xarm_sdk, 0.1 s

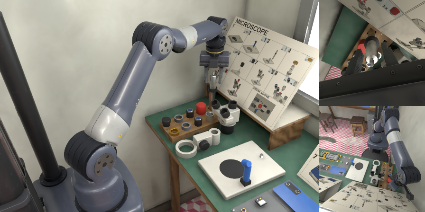R 630 219 167, 0 -1 -100, 78 -63 0, 42. Base. Camera -2 -611 766, 34 75 -57, 89 -45 -6
arm.set_servo_cartesian([630.3, 219.1, 167.1, 179.8, 0.2, 50.8])
arm.set_gripper_position(328)
base.move(0.0, 0.0, 0.0)

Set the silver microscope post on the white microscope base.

arm.set_servo_cartesian([630.0, 218.7, 160.7, 179.7, 0.1, 50.8])
base.move(0.1, 0.0, 0.0)
